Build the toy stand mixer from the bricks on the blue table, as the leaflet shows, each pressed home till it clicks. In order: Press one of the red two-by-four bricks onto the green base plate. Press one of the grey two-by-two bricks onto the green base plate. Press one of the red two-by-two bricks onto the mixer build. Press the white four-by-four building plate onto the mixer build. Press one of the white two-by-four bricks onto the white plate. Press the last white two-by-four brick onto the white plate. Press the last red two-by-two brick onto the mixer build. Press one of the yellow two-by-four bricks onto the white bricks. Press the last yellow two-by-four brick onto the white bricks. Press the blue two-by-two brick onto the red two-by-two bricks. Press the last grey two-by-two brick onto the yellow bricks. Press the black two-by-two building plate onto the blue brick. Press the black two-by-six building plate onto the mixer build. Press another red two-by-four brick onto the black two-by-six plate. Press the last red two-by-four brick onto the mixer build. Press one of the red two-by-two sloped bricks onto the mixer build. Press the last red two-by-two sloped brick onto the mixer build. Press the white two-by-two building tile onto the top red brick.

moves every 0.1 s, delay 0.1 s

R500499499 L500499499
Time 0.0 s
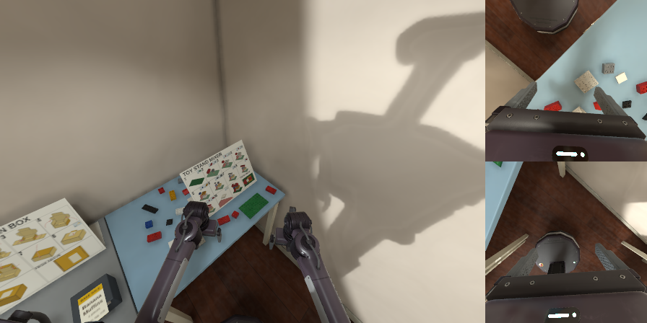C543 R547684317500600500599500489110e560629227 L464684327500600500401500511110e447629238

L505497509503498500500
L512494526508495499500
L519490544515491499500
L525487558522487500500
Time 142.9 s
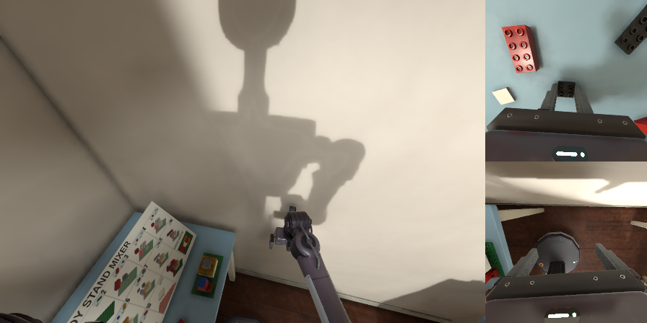C542 R548683318500600500599500489110e561629228 L386716214500600500428500569031e376576237

L524470506500506500500
L543471512501511500500
L555475518501514500500
L560480522500515500500
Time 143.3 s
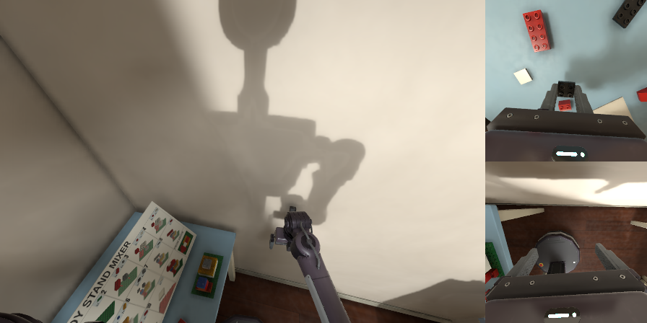C543 R548684317500600500599500489110e561629228 L399703218500600500437500577031e374567241

L561483526500515500500
L558484532500516499500
L553486539500517499500
L548489547500517500500
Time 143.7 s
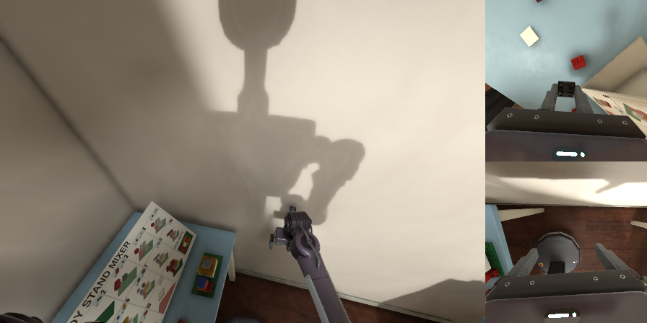C542 R548683317500600500599500489110e560629228 L424696231500600500457500590031e374567243

L543492552500517500500
L538493555500517500500
L535493557500517500500e512534513
L534493558500517500500e518541518
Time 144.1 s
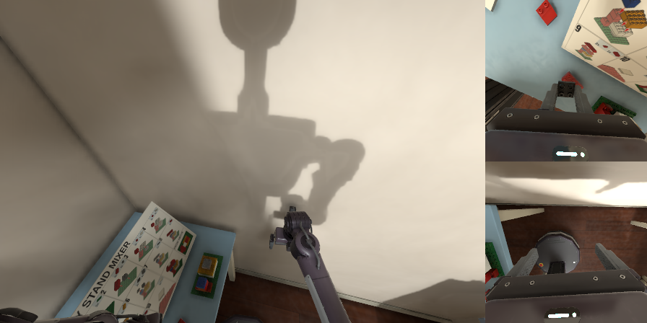C543 R548683317500600500599500489110e560629228 L442692255501600500482500598031e376575245

L533494558500518500500
L533494556499517501500
L530495550499515501500
L526498542500513501500
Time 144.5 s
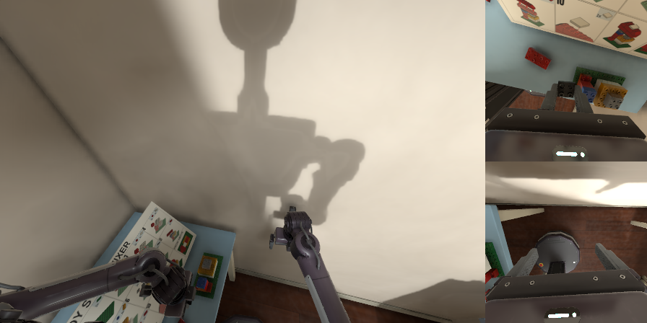C543 R548683317500600500599500489110e560629227 L457690280501600500508500600031e386594254

L518502527500509500500
L510505514500505500500
L504506504
L501504500
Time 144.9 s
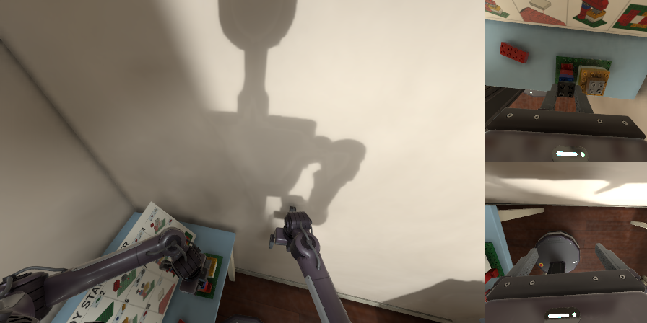C543 R547683317500600500599500489110e560629227 L463691291500600500519500598031e395603262

hold
hold
hold
L500503498
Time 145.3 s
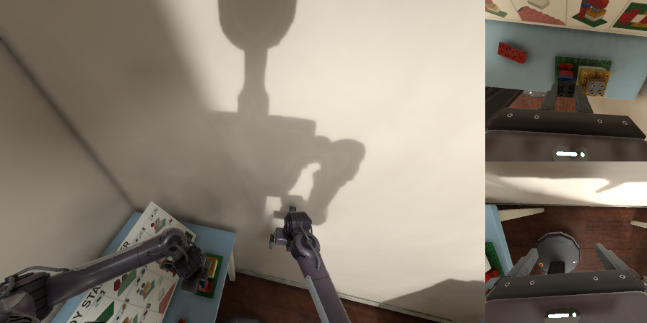C543 R548683317500600500599500489110e560629227 L463692291500600500519500598031e396603262

L500507498
L500506498
L501503498
L500503499
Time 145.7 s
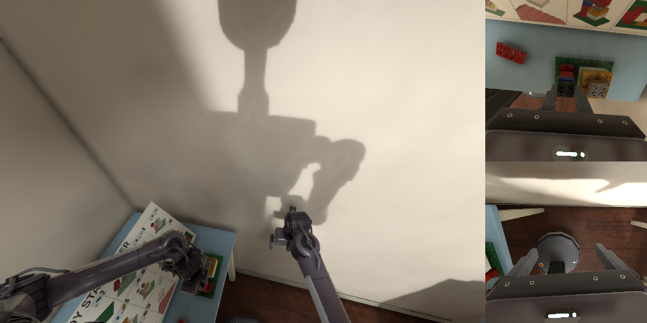C543 R548683317500600500599500489110e560629227 L463694291500600500519500598031e396604261

L500504499
L501506499
L501508499
hold
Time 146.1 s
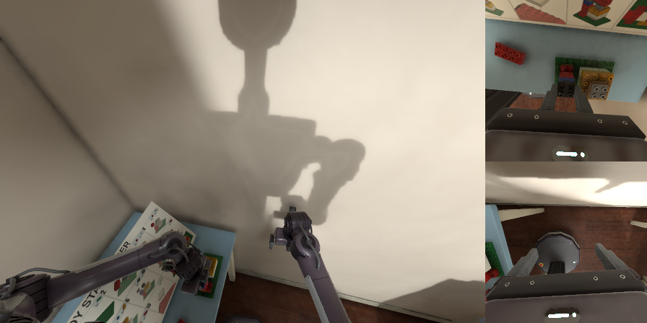C543 R548683317500600500599500489110e560629228 L463696291501600500519500598031e396604262

hold
L500502499
L500500499
hold
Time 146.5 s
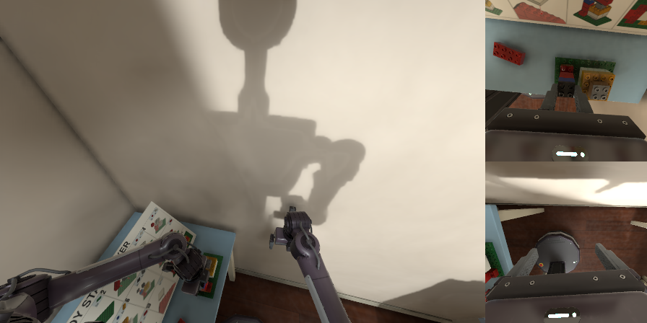C543 R548683317500600500599500489110e560629228 L463696291500600500519500598031e396604261

hold
hold
L501500499500499500519
hold
hold
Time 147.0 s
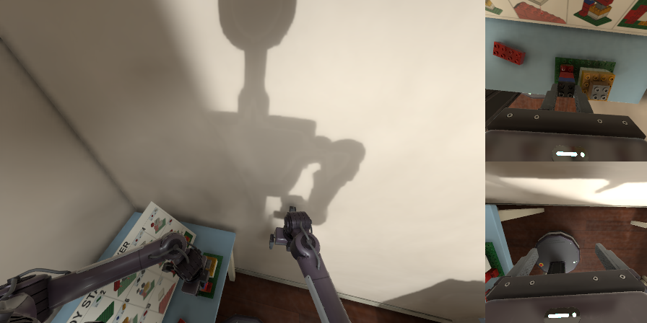C543 R548683317500600500599500489110e560629227 L463696291500600500518500598031e396604261

hold
hold
hold
hold
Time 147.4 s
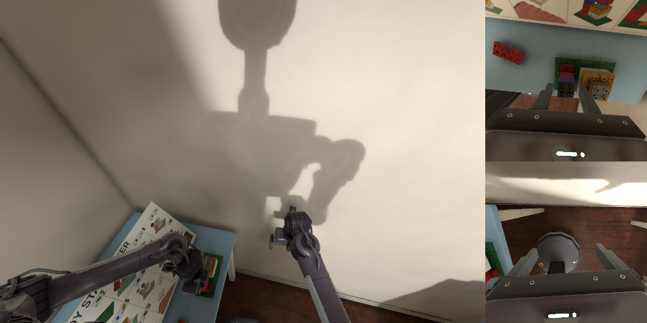C543 R548683317500600500599500489110e560629227 L463696291500600500518500598050e396604261

L500499499
L500493498
L499481497
L493478488501499500500
L484483472500497500500
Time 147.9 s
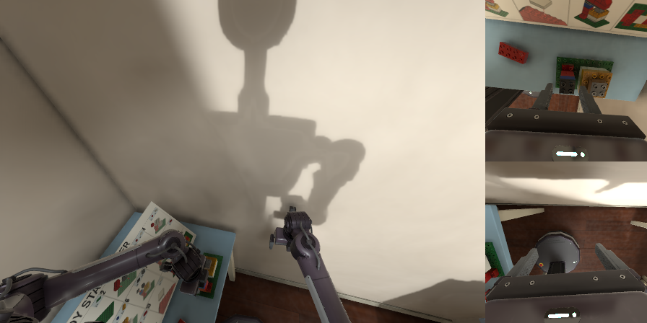C543 R548683317500600500599500489110e560629227 L462691290501600500518500598050e395603261

L475491457500495500500
L469497448500494500500
L466500443500494500500
L466501442500494500500
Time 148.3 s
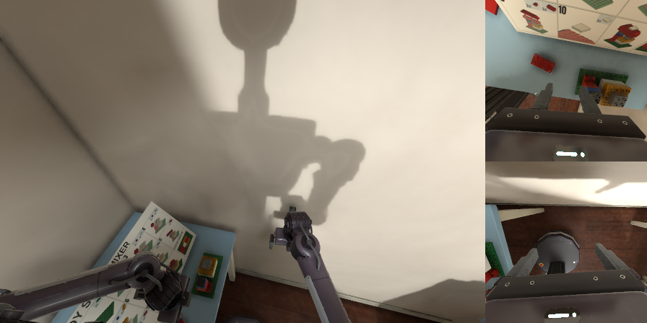C543 R548683317500600500599500489110e560629227 L451688271500600500510500599050e384591252

L466502443500494500500
L466502445500494500500
L463501447501494500500
L461502449501494500500
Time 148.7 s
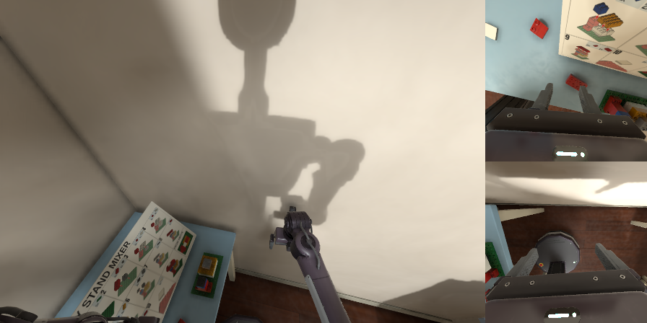C543 R548683317500600500599500489110e560629228 L435689247500600499501501600050e375570246

L456504453501494500500
L451507459501494500500
L446509467500494500500
L442511475500494500500
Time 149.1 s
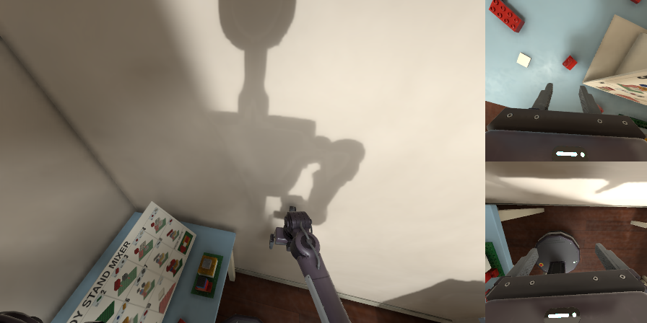C542 R548683317500600500599500489110e560629228 L414692227500600500493500600050e373560246

L439513480500494500500
L439513483500494500500
L439513484500495500500
L438513486500495501500
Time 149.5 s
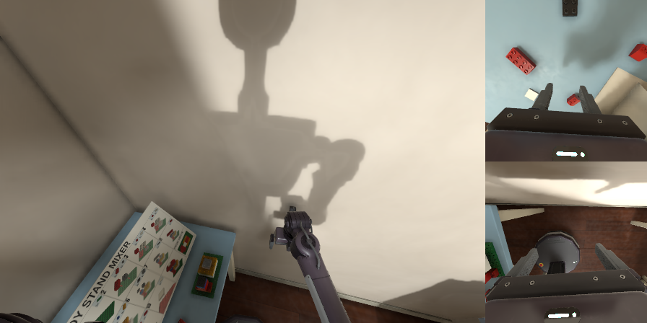C543 R548683317500600500599500489110e560629228 L387697219501600500484500599050e373558246

L438513486500495501500
L438513487500495500500
L443513488500496500500
L451512489500497501500
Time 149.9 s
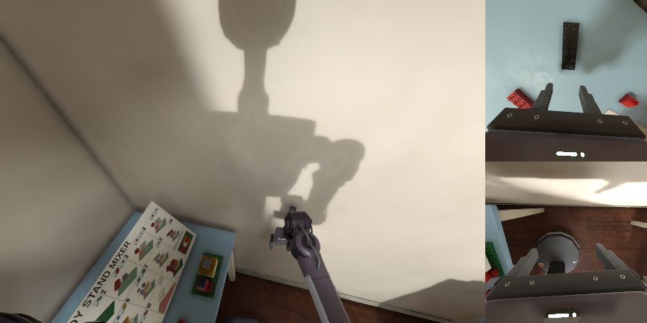C543 R548683317500600500599500489110e561629228 L360704214501600500477500597050e374564242

L465510491500498501500
L480508495
L491505498
hold
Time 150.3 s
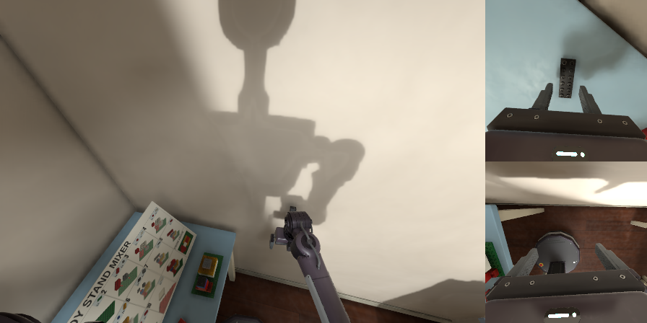C542 R548683318500600500599500489110e561629228 L347708211501600500474500597050e376573237

hold
hold
L500500499
hold
hold
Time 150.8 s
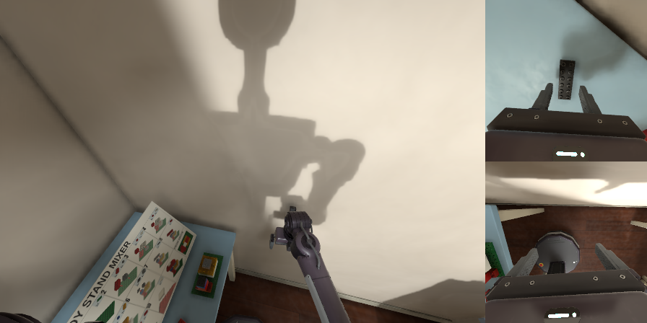C543 R548683318500600500599500489110e561629228 L346708211500600500474500597050e376574236

L501508499
L501517498501499500500
L501519498
L500516498
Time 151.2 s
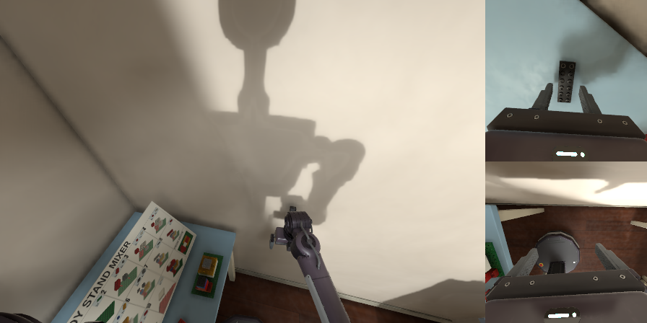C543 R548683317500600500599500489110e561629228 L346712211500600500474500596050e377578234

L500509499
hold
hold
hold
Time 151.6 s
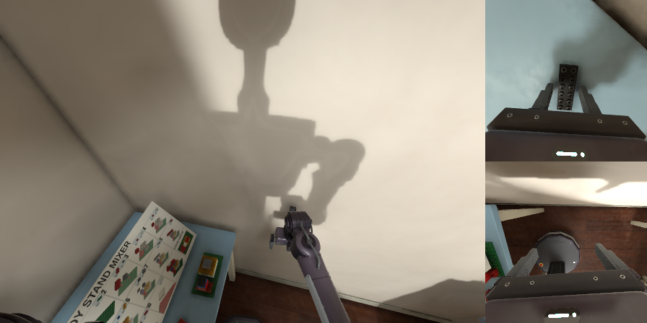C542 R548683318500600500599500489110e561629228 L346717211500600501473500596050e379582232

L501499499500500501469
hold
hold
hold
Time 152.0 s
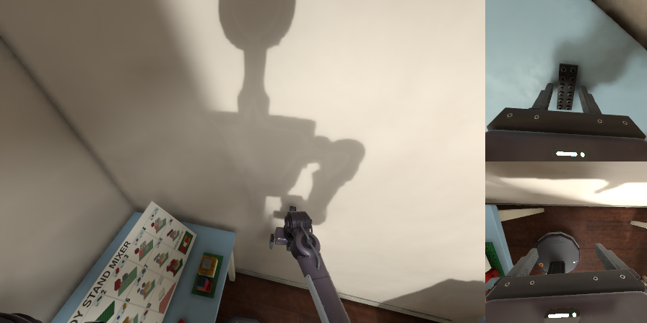C542 R548683318500600500599500489110e561629228 L346717211500600500473499596050e379582232

hold
hold
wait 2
L501497499
L502487499
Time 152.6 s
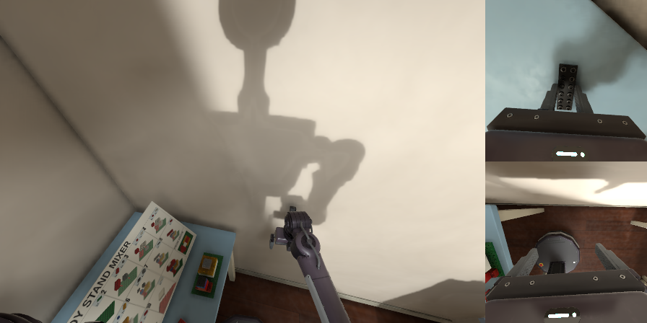C542 R548683318500600500599500489110e561629228 L346717211500600500473499596031e379582232

L505477500500502500500
L521472502500507500500
L540472502500512499500
L554477504500515499500
